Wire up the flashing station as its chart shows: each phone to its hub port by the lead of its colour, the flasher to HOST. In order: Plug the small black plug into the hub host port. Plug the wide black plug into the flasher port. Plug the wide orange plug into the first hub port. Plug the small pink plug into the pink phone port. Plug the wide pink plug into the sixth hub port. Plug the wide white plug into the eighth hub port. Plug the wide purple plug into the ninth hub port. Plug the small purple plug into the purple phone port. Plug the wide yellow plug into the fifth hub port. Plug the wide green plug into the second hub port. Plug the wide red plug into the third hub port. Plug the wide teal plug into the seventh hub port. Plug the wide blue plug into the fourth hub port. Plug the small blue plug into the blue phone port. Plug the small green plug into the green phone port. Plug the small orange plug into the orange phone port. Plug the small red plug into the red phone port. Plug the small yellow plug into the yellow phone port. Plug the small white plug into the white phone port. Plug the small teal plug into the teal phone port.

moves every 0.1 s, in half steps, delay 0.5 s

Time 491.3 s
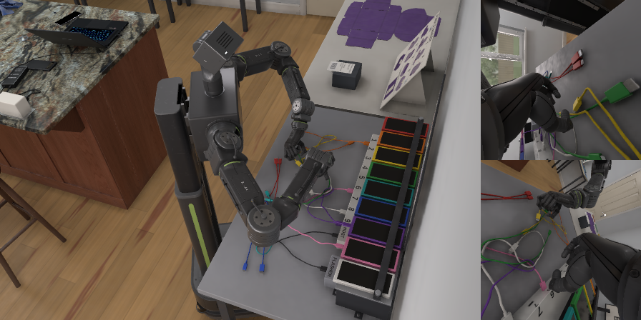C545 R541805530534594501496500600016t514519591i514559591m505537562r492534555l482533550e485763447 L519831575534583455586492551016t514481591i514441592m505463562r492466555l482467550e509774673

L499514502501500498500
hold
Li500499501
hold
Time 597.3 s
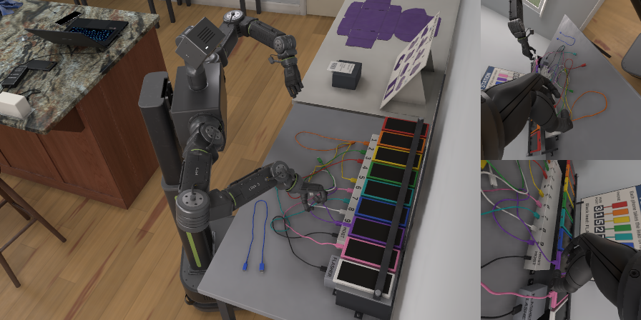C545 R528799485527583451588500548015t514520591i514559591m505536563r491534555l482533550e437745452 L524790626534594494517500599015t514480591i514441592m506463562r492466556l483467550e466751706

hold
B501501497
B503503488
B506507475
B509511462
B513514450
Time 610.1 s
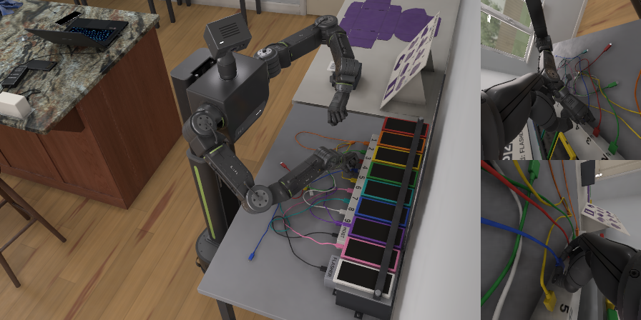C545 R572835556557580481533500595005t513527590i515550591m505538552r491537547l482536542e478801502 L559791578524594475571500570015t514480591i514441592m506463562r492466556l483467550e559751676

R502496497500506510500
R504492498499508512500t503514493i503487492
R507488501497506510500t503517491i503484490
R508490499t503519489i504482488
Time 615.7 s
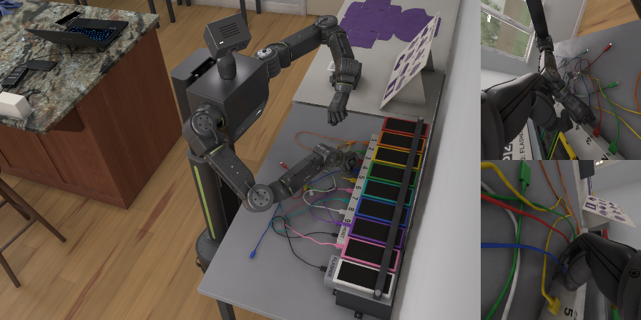C545 R570836557549584478540501592000t515530590i517543592m505537557r492533551l483533546e479802504 L559791578524594475571500570015t514480591i514441592m506463562r492466556l483467550e559751676

R497498500m500501498r500501499l500501499
R500496500
R504494501
R508492499
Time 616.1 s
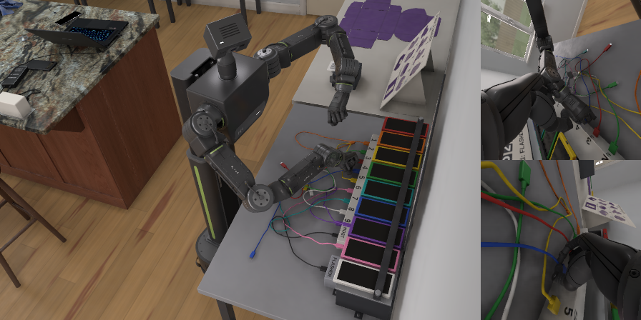C545 R570835557550584478540500592000t515530590i517542592m505537554r492533549l482534544e479802504 L559791578524594475571500570015t514480591i514441592m506463562r492466556l483467550e559751676

R510492497t500510496i500492495r500501499
R511494496t500511495i501490493
R512500494t500513494i501489492
R513506493t501514493i502487491r499501500
R513508493t501516492i503486490
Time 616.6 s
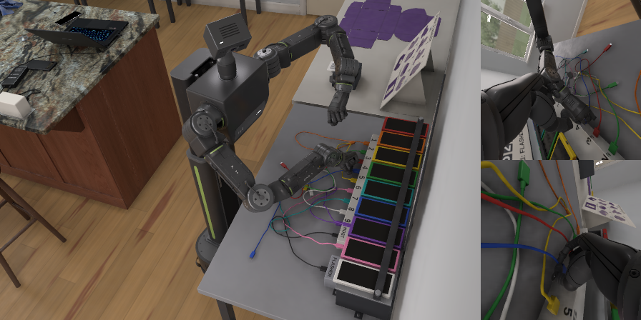C545 R570835557549584478540501592000t516530590i517543592m505538552r492534548l482535543e480801504 L559790578524594475571500570015t514480591i514441592m506463562r492466556l483467550e559751676

R513506490t501517490i503485488
R510500490
R507492491
Rt500516492i503485489
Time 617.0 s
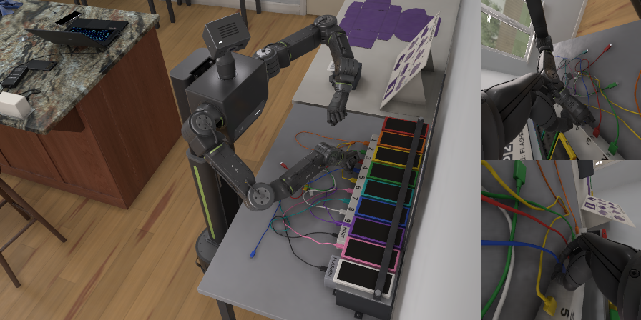C545 R571835558549584478540500592000t516530590i516543591m505538552r492535547l482535543e480801505 L559790578524594475571500570015t514480591i514441592m506463562r492466556l483467550e559751676

hold
R507498491
hold
hold
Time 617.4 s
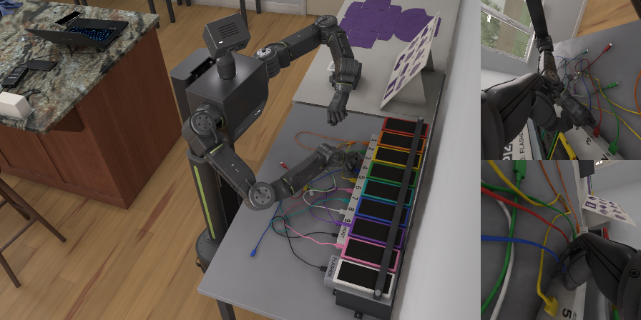C545 R572835557549584478540500592000t517531589i516543591m505538552r491536547l482535543e481801505 L559790578524594475571500570015t514480591i514441592m506463562r492466556l483467550e559751676

R502500497500500500500t500514493i502487491m500500501
R497502500t499505497i501497496m500499504r500499503l500500502
R494502501t498495502i499510500m500500505r501498507l501498504
R493498502t498491502i498514501m500498507r500499505l500499504
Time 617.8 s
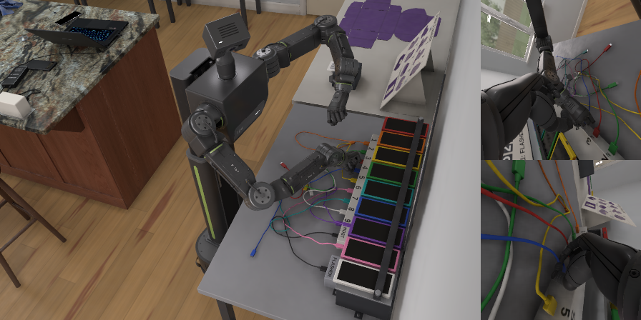C545 R572835557549584478540500592000t517531589i516543591m505538552r491536547l482535543e481801505 L559790578524594475571500570015t514480591i514441592m506463562r492466556l483467550e559751676

R484484508t498490502i497514501m500499506
R471466508t498491501i498507500m500500505r500500502l500500501
R452442496t499497500i499502500l500500501
R439424475t500500499l500500501
R427412448r500500501l500500501
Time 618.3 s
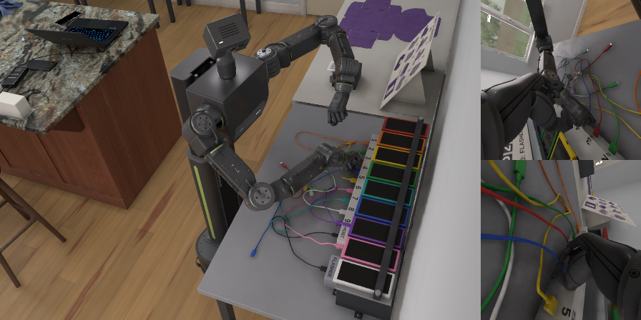C545 R572835557549584478540500592000t516529589i517547590m505537556r492534552l482534546e480801505 L559791577524594475571500570015t514480591i514441592m506463562r492466556l483467550e559751676

R418406426t500501500r500500501l500500501
R412408408500504503500
R409416398502512504500l501499502
R407438386504526508500
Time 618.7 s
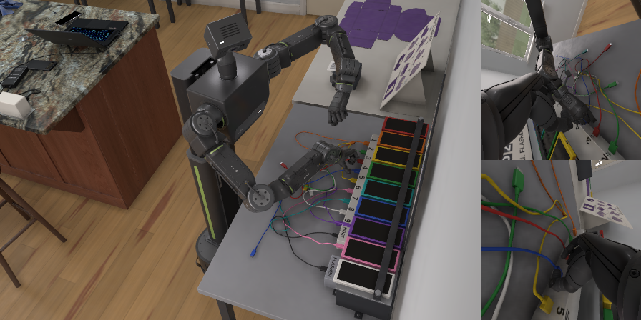C545 R567829557550584478540500592014t514520591i514557591m505537562r492534554l482534548e478800501 L559791578524594475571500570015t514480591i514441592m506463562r492466556l483467550e559751676

R404462379506542512500l501500501
R403486371507556513500
R403500368510564513500
R404508366512566514500
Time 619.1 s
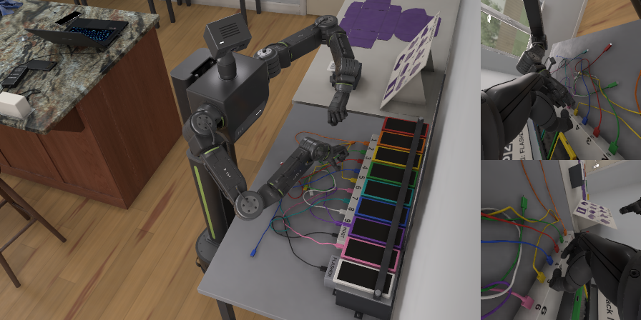C545 R554814545549584478541500591013t514521591i514557592m505537562r492534555l481534549e466793487 L559791578524594475571500570015t514480591i514441592m506463562r492466556l483467550e559751676

R403510365513568513500
R403510365513568513500
R403510365514570511500e373438487
R403510365515570510500
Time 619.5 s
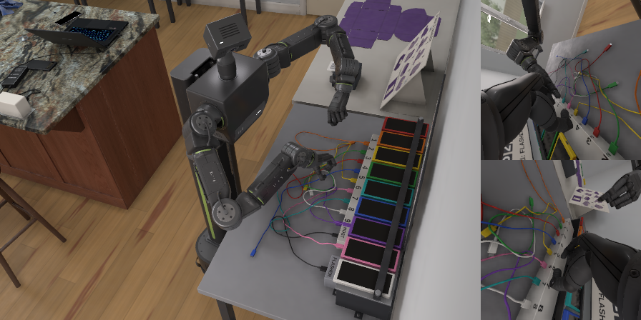C545 R539809525538588470561500579013t514522591i514557592m505537562r492534555l482533550e447789478 L559791578524594475571500570015t514480591i514441592m506463562r492466556l483467550e559751676

R401512367515570507500
R393520380518572504500
R384532399519572502500
R371548431517572501500
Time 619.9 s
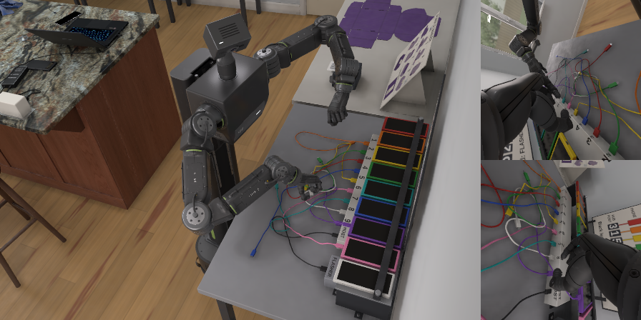C545 R522810503520592467586500550013t514522591i514557592m505537562r492534555l482533550e425782475 L559790577524594475571500570015t514480591i514441592m506463562r492466556l483467550e559751676

R364562459517570501500
R367566485516566500500
R378564496515558497500
R403550500512546497500
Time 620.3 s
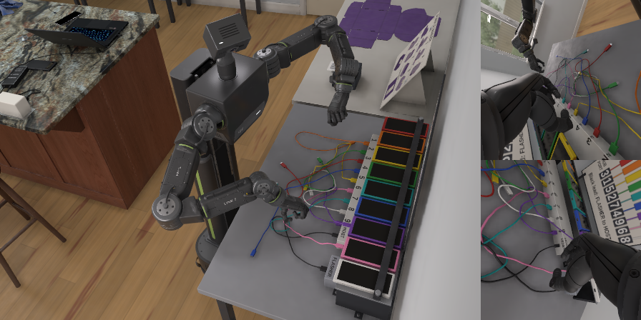C545 R505813481504596472599500512013t514522591i514557592m505537562r492534555l482533550e405768476 L559790577524594475571500570015t514480591i514441592m506463562r492466556l483467550e559751676

R430538501510532497500
R458522502506520499500
hold
R492502501500504500500
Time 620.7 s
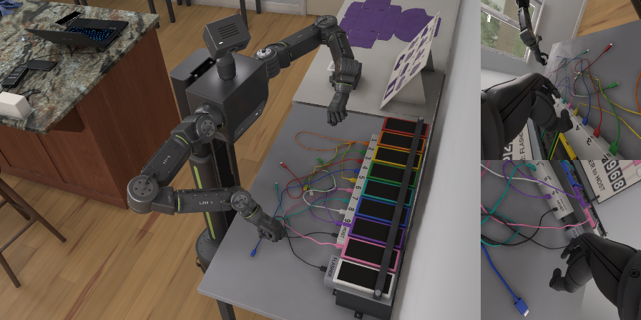C545 R483824474495598481596500472013t514522591i514557592m505537562r492534555l482533550e393750481 L559790577524594475571500570015t514480591i514441592m506463562r492466556l483467550e559751676

hold
hold
hold
hold
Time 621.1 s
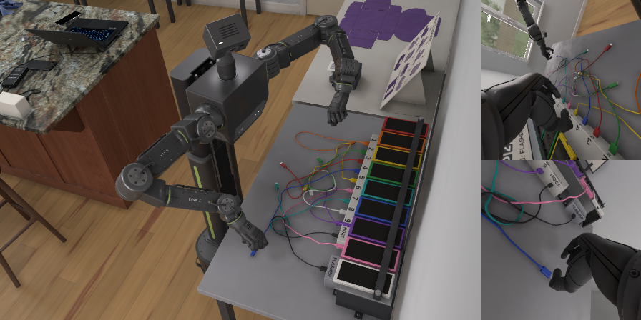C545 R472830475493599487589500455013t514522591i514557592m505537562r492534555l482533550e391745483 L559790577524594475571500570015t514480591i514441592m506463562r492466556l483467550e559751676

hold
R500500503
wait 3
R500524503
R500548503500498500500
R499560502
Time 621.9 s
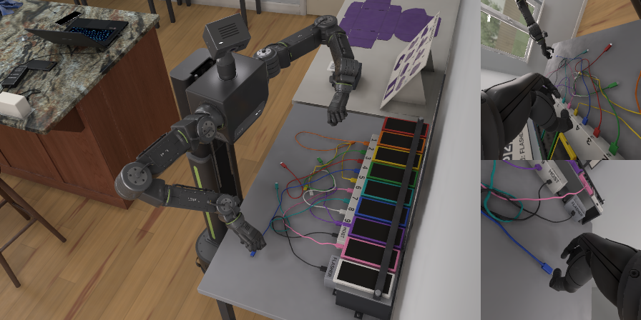C545 R472830475493599487589500455013t514522591i514557592m505537562r492534555l482533550e391745483 L559790577524594475571500570015t514480591i514441592m506463562r492466556l483467550e559751676

R499552502
R499532502
hold
hold
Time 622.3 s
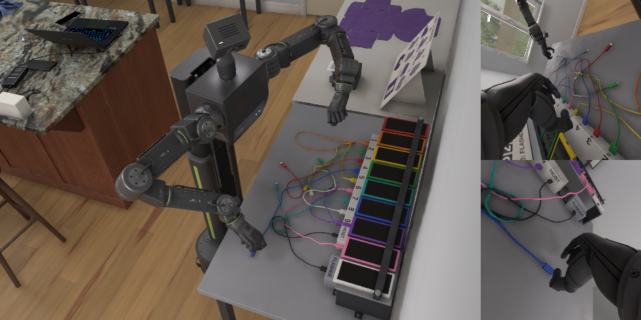C545 R472833475493599487589500455013t514522591i514557592m505537562r492534555l482533550e392748482 L559790577524594475571500570015t514480591i514441592m506463562r492466556l483467550e559751676

hold
hold
Rt500503500i500497500
Rt500505500i500495501
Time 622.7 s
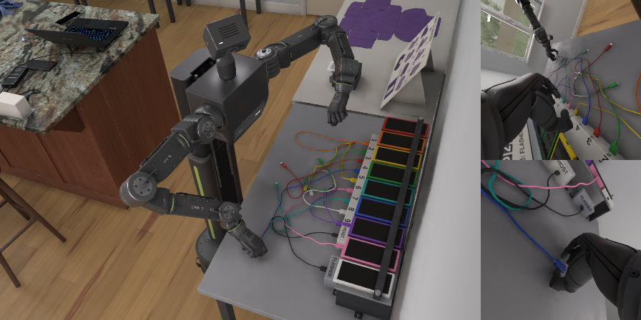C545 R472840475493599487589500455013t514522591i514557591m505537562r492534555l482533550e393753481 L559790577524594475571500570015t514480591i514441592m506463562r492466556l483467550e559751676

hold
Ri500496501
Ri500495500
Rt500501500i500495500
Rt500502500i500495500
Rt501503498i501496498
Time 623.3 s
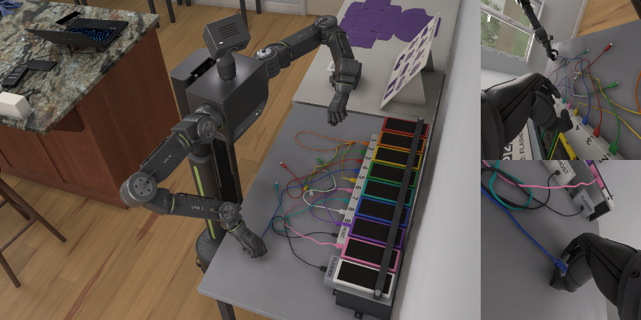C545 R472840475493599487589500455008t514525591i515554591m505537562r492534555l482533550e393753481 L559790577524594475571500570015t514480591i514441592m506463562r492466556l483467550e559751676

Rt502513492i503488492m500500498r500500498l500500498
Rt504522485i505481485m500500497
Rt503524484i505479483r500500497
Rt503525483i505477482m500500497l500500498
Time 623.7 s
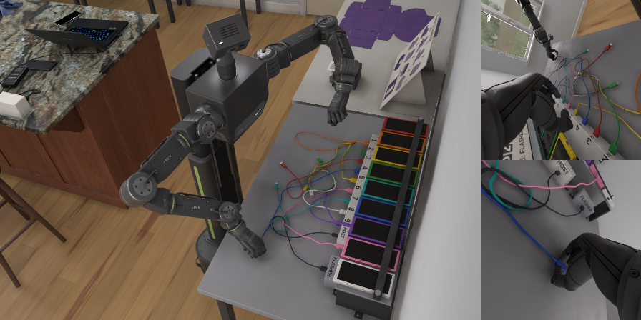C545 R472840475493599487589500455004t514526591i515549591m505537562r492534555l482533550e393753481 L559790577524594475571500570015t514480591i514441592m506463562r492466556l483467550e559751676

Ri506477482r500500498
Rt503525482m500500497r500500498l501500498
Rr500500498l501501498
hold
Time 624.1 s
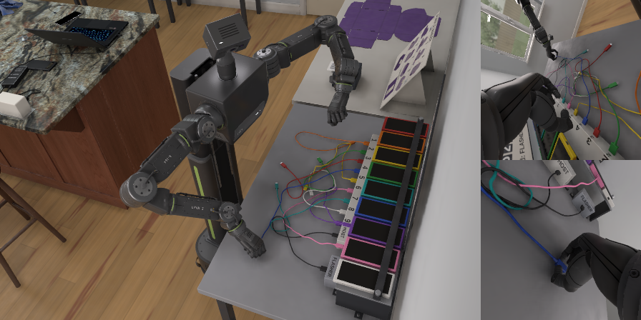C545 R472840475493599487589500455003t515527590i515548591m505537560r492534554l482533548e393753481 L559790577524594475571500570015t514480591i514441592m506463562r492466556l483467550e559751676

Rm500500498r500500498l500500498
hold
hold
R499482502i506477481m500500498r500501498l500501499
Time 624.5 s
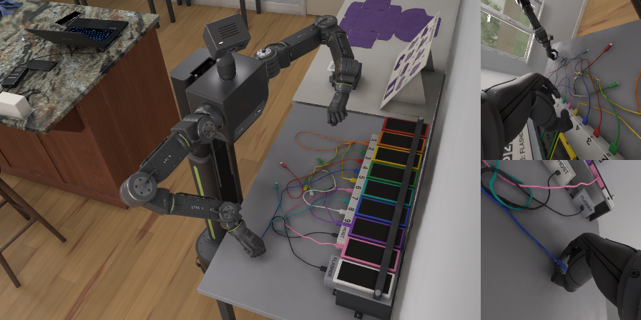C545 R472840475493599487589500455002t515528591i515549592m505537557r492534551l482533546e393753481 L559790577524594475571500570015t514480591i514441592m506463562r492466556l483467550e559751676

R500462500
R505436494500498500500
R510418485500496500500
R517402478500494500500
R522392472500492500500m500501499r499501499l500500499e486448517
R525386469500492500500e488452519
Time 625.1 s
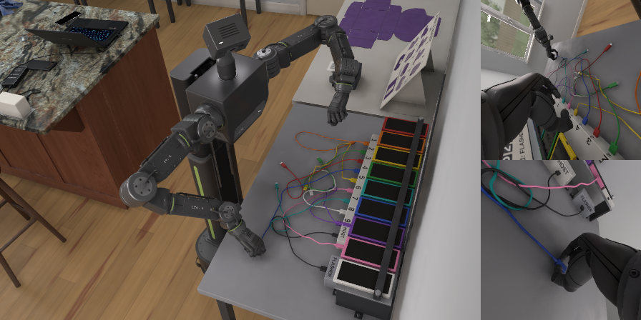C545 R472839475493599488589500455002t515528591i515549592m505537554r492534548l482534544e392751482 L559790577524594475571500570015t514480591i514441592m506463562r492466556l483467550e559751676

R528384464501492498500e493460515
R537388463501490498500e501478506
R548396459501488498500e510510490
R562414457498486499500
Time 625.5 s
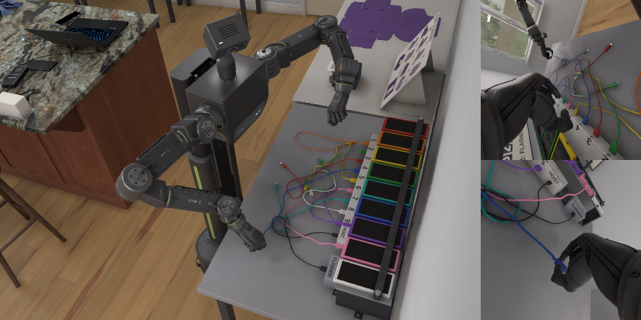C545 R474825472493599487590501457002t515528591i515549592m505537553r492535548l482535543e391742484 L559790577524594475571500570015t514480591i514441592m506463562r492466556l483467550e559751676

R576430453498486499500
R584444451498486499500
R590454451501486498500e602672451
R591460452501484498500e619632459
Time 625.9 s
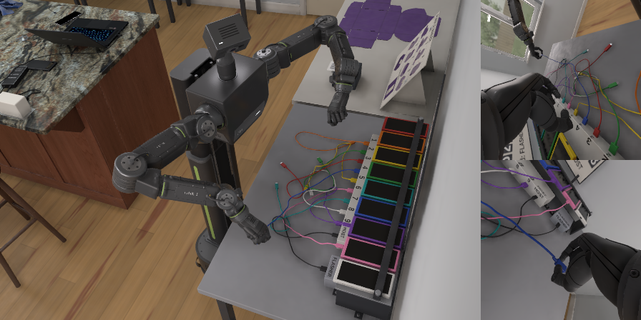C545 R480807466494599487592501462003t515528591i515549592m505538552r491535547l482535543e390738485 L559790577524594475571500570015t514480591i514441592m506463562r492466556l483467550e559751676

R593462456500484500500e622576464
R584464464497486500500e608528470
R568470472497490500500e583506479
R541480484497494500500e551494487
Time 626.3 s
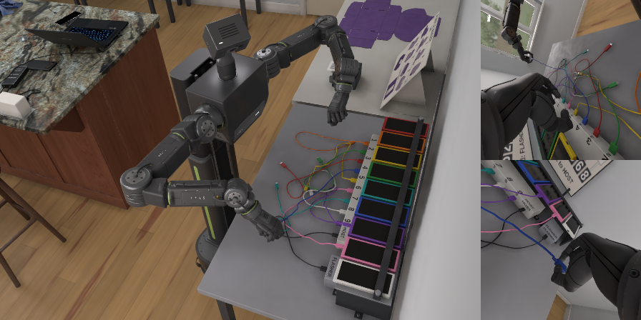C545 R492795457495599486595500470003t515528591i515549592m505538552r491535547l482535543e400761477 L559790577524594475571500570015t514480591i514441592m506463562r492466556l483467550e559751676

R519490492e525496494
hold
hold
R499498502498500499500
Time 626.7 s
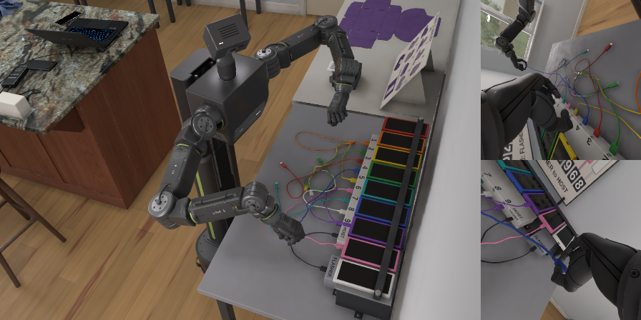C545 R507789450497599488598501478003t515528591i515549592m505538552r491535547l482535543e418770472 L559791577524594475571500570015t514480591i514441592m506463562r492466556l483467550e559751676

hold
R498500509498494499500
R500506523498482499500e493490499
R501514547497464500500e487488500
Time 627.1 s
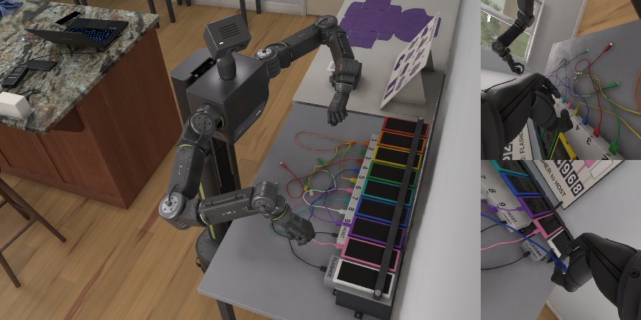C545 R511787448496599487598501480003t515528591i515549592m505538552r491535547l482535543e421769472 L559790577524594475571500570015t514480591i514441592m506463562r492466556l483467550e559751676

R504522572496444499500
R509528596494428501500
R514534608494416498500
R522536614494408498500
R534540616494404498500
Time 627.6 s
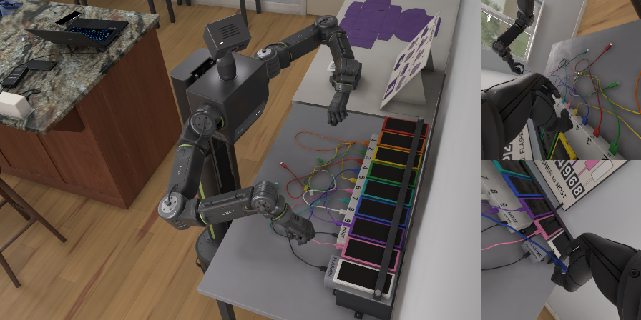C545 R511788450498599486599500486003t515528591i515549592m505538552r491535547l482535543e419768472 L559791577524594475571500570015t514480591i514441592m506463562r492466556l483467550e559751676

R545542617495402496500e568534498
R555544614495400496500e582524496
R562542609497402495500e593506495
R564542603498408493500e599496497
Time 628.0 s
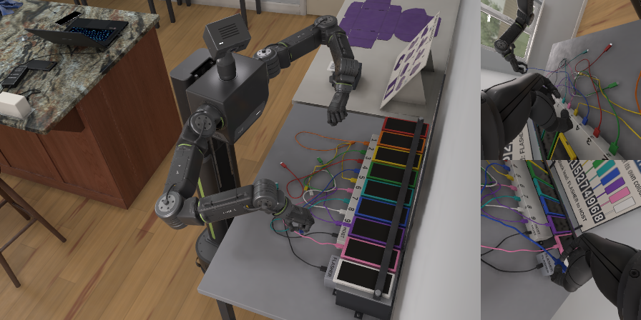C545 R513793465504598482597500526003t515528591i515549592m505538552r491535547l482535543e419770472 L559790577524594475571500570015t514480591i514441592m506463562r492466556l483467550e559751676

R565540592499422494500e603496502
R566538578498440496500t502524482i506476480r500501500e596496507
R558532559500460497500e584496510
R544524537e561498510
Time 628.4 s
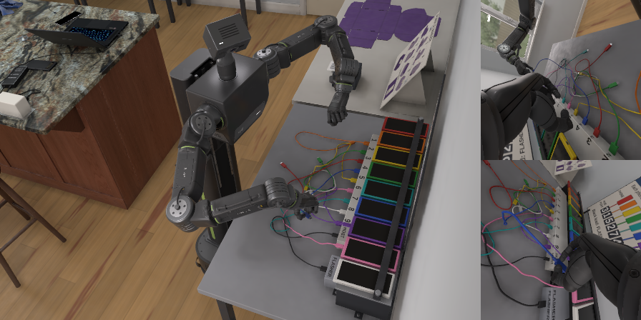C545 R521800484515598484568501573003t515528591i515549592m505538552r491535547l482535543e431774471 L559790577524594475571500570015t514480591i514441592m506463562r492466556l483467550e559751676

R540520524
R545520517
R554522512
R558522505
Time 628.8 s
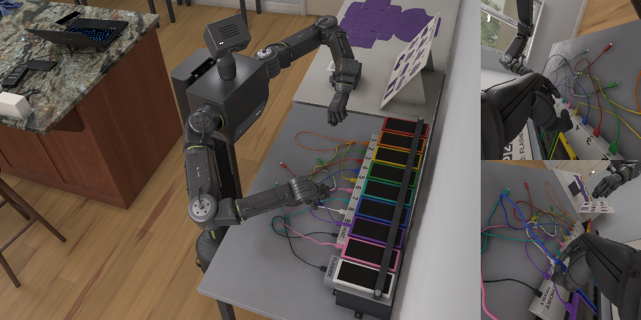C545 R533807499523597492531500595003t515528591i515549592m505538552r491536547l482535543e447773472 L559790577524594475571500570015t514480591i514441592m506463562r492466556l483467550e559751676

R557520496
R550516488
R537510488
R522504492
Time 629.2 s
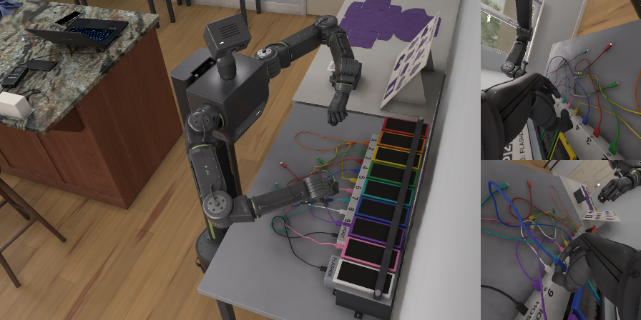C545 R541811503524597494525500597002t514528591i515549592m505538552r491536547l482535543e455774474 L559790577524594475571500570015t514480591i514441592m506463562r492466556l483467550e559751676

hold
hold
hold
R497500500
